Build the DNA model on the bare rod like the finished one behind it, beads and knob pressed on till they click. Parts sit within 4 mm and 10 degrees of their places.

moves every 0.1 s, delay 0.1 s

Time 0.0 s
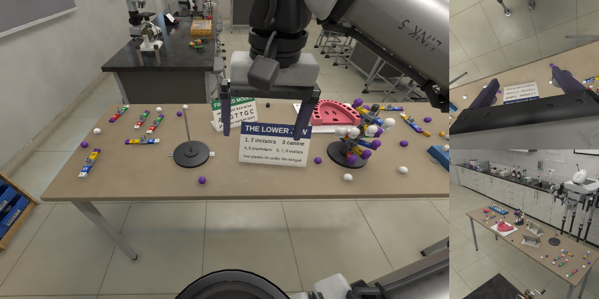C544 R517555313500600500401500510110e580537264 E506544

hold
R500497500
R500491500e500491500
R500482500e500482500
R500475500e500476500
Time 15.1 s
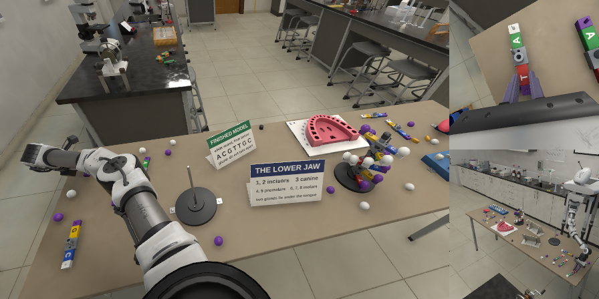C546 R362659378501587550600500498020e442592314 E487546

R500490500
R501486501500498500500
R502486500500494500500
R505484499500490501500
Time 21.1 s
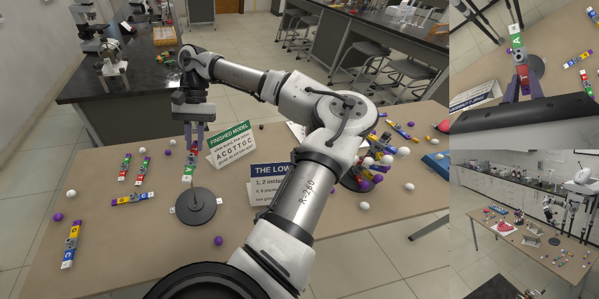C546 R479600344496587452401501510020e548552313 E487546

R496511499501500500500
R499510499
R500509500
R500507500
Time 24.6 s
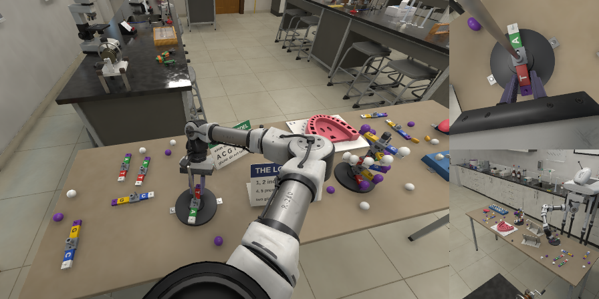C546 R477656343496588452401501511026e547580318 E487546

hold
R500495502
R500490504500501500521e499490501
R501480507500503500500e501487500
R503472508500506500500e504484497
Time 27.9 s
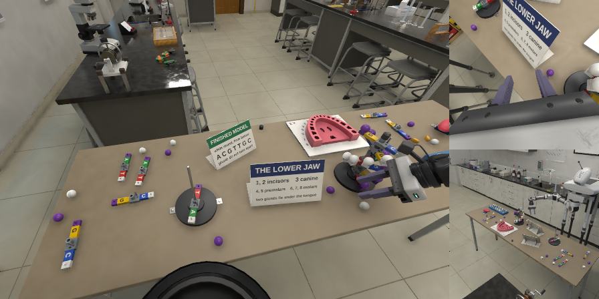C546 R603624325441577525540500592047e586570237 E487546

R545521508501520501500
R542525510500520500500
R537528513500519500500
R531531515500518499500
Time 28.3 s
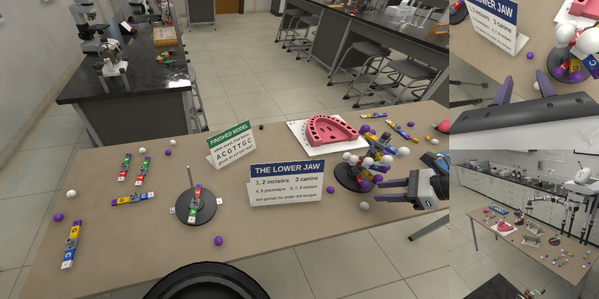C546 R622633327450576541563501577047e587577242 E487546

R522532515500516499500
R514529514499514499500e499510506
R507522510499510500500
R503513506500506500500
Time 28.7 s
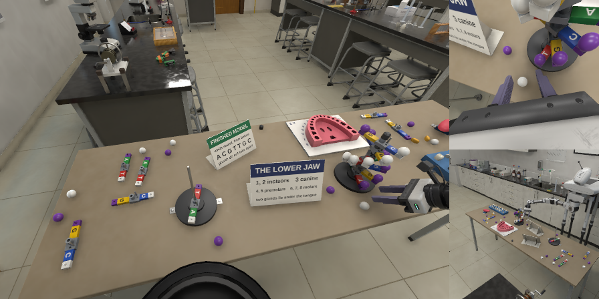C546 R630645333460577550579501562047e586584246 E487546

R501507502
hold
hold
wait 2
R497501499
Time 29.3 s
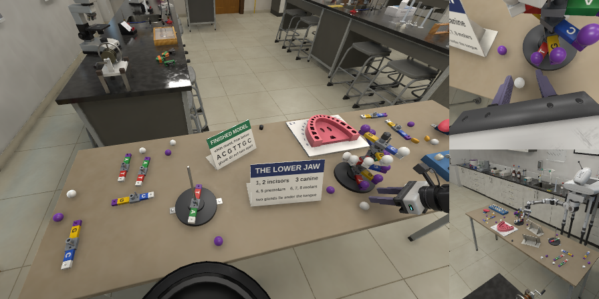C546 R631647333462576552581500559047e586585247 E487546

R494503497
R491509495
R489515494
R492521495
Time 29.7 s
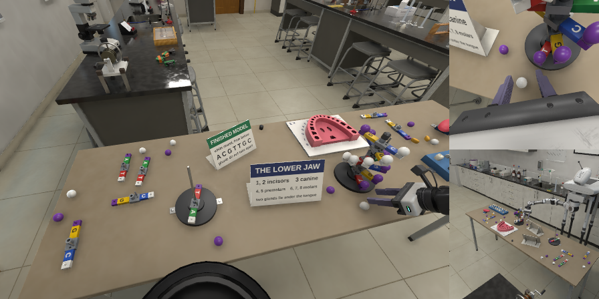C546 R629649333462576552581500559047e586585244 E487546

R496522498500500499500
R499519499
R500512500
hold
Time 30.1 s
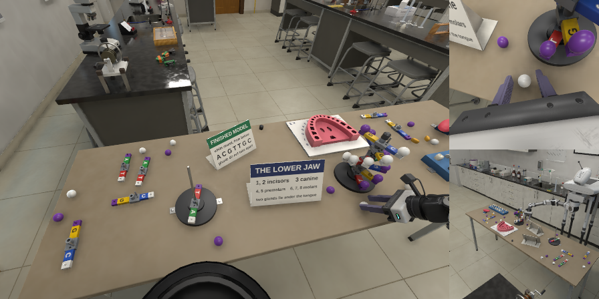C546 R626657331462577552581500559047e586589241 E487546

hold
R500500500
R500500500500500500460
R500500500500500500460
R500500500500500500460
hold
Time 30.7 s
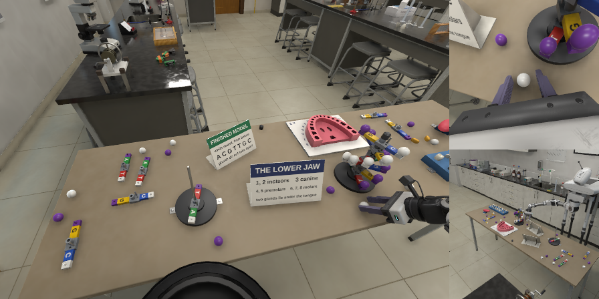C546 R627658331462577552581500559047e586590242 E487546

R500500500500500500461
hold
hold
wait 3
R500496500500500500508
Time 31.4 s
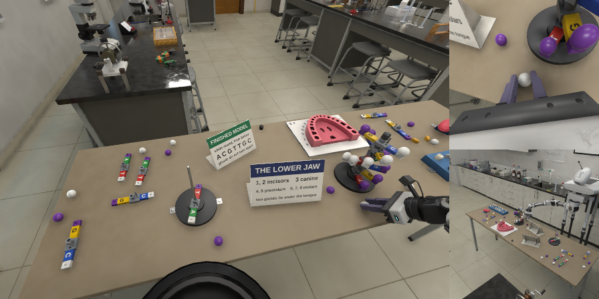C546 R627659331462577552581500559027e586590242 E487546

R499490500500499500500
R496481500500498500500
R490474500500496500500
R477470501500493500500
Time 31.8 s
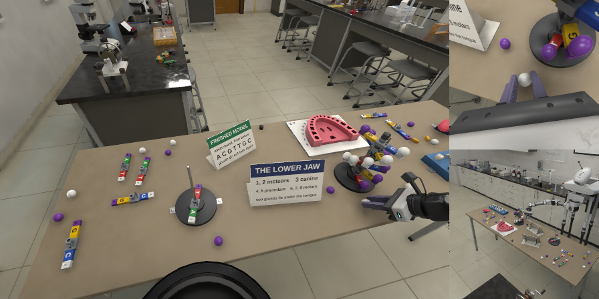C546 R625653331461577551580500561027e586588241 E487546

R463470501500491500508
R453474501499490500500e500478482
R449478501499490499500e500478483
R445484500499489499500
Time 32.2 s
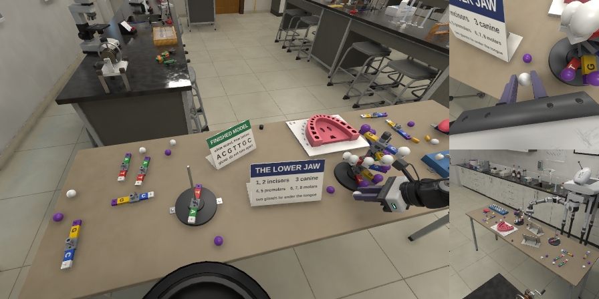C546 R610642332456578545572500570028e586579234 E487546

R444487499499489499500
R444492498498489498500
R444494497497489497500e498481495
R444498494497489497500e498481497
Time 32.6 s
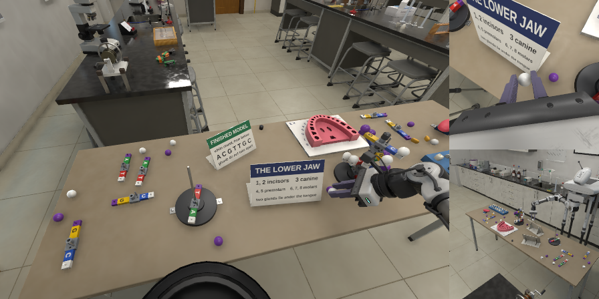C546 R587638332452580537560499580028e585573229 E487546

R444501492497489496500
R445504491497489496500
R446507490498489496500
R446508490498489496500
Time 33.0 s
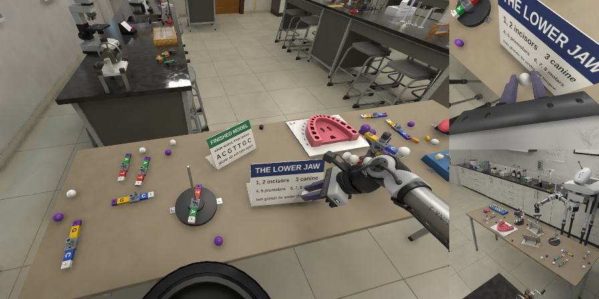C546 R564638329452584525547500588028e585565229 E487546

R445508489498490497500
R445507489499491498500
R445506490500492499500e500490512
R445503491500493501500e500491516
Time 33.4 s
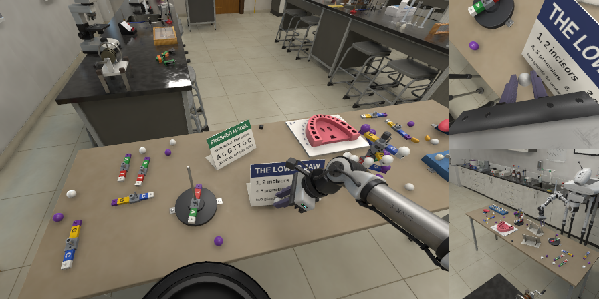C546 R541641325453586517534500594028e585561232 E487546

R445502491500493502500
R444501491501494503500
R443499492501495504500
R443498492501495505500
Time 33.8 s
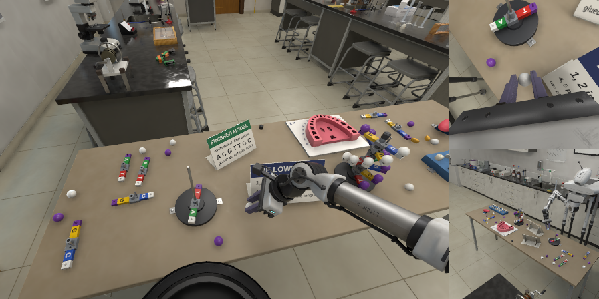C546 R518642322449585514526500597028e585558239 E487546

R444498493501495505500
R445498493501495506500
R447498494501496506500
R454499495501497506500
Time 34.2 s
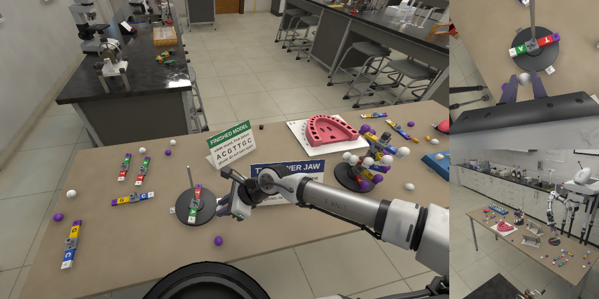C546 R495642319442581511519500598028e584559251 E487546

R463501496501497505500
R476503497
R486503498500499502500
R494502499
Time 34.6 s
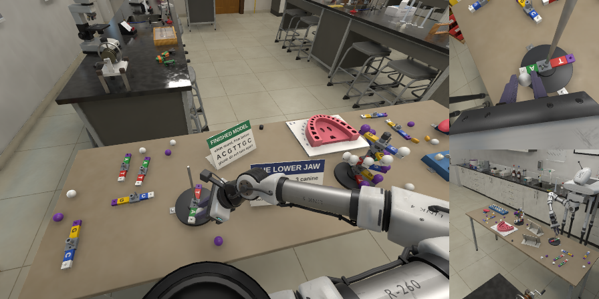C546 R481642318437577510515500599028e583560263 E487546

hold
hold
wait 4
R496501500500500500490
R492502500
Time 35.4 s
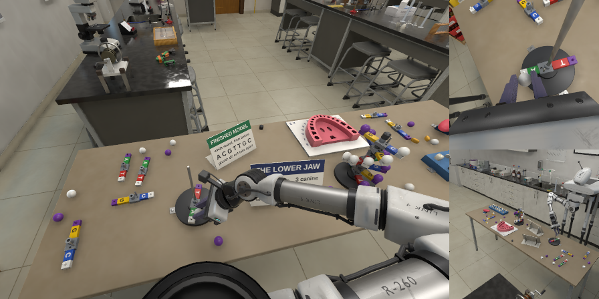C546 R480643318436577509515500599028e583561264 E487546

R486507500
R483512500
R486515500
R493515500
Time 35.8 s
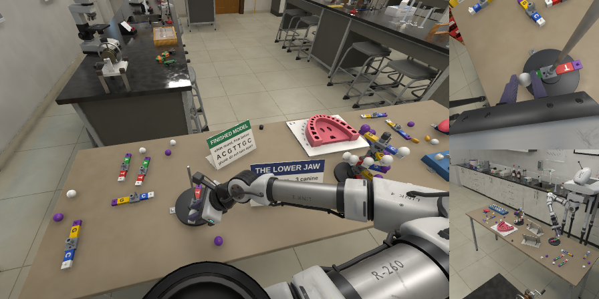C546 R475645318436576509515500599027e580560271 E487546

R498514500
R500512500
R500509499502500499500
R501509499503500499500
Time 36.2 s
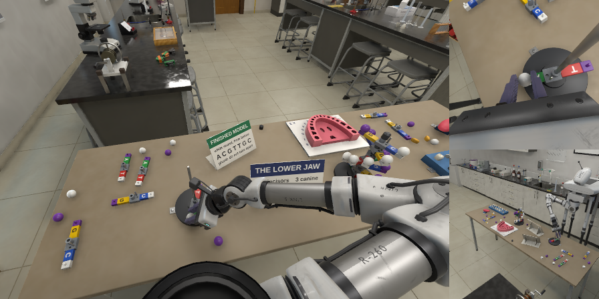C546 R473651318436576509515500599027e579562276 E487546

R501513499503500499500
R501518499
R501521499500500498500
R501524500
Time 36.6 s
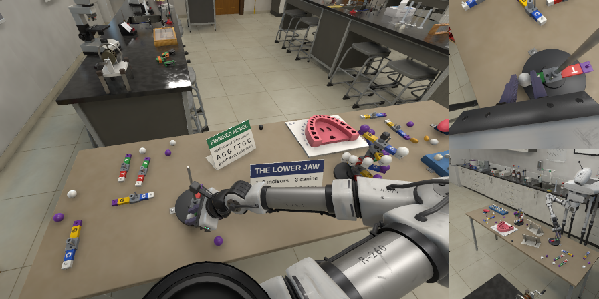C545 R473652319435574514515494599027e579562276 E487546

R501525500497500496500
R499502502500500500500
hold
hold
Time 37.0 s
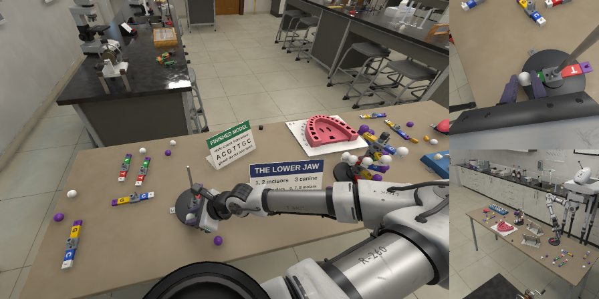C545 R473652319433573516516492598027e580562275 E487546

hold
hold
hold
hold
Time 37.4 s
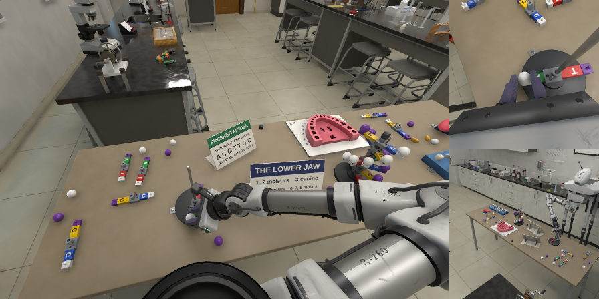C546 R473652318434573516515492599027e580562275 E487546

hold
R501500502499500500500
R502498502498500500500
R503496502497500501500e502499496
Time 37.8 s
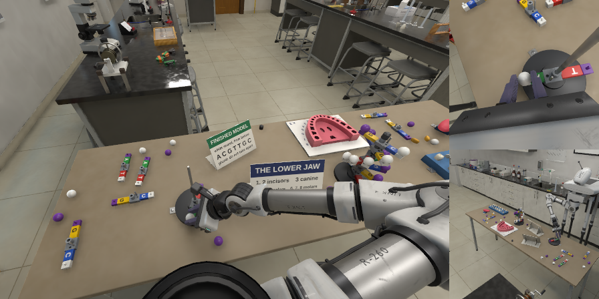C546 R473652318434573515515494599027e580562275 E487546

R504494502498500501500e502500494
hold
hold
hold
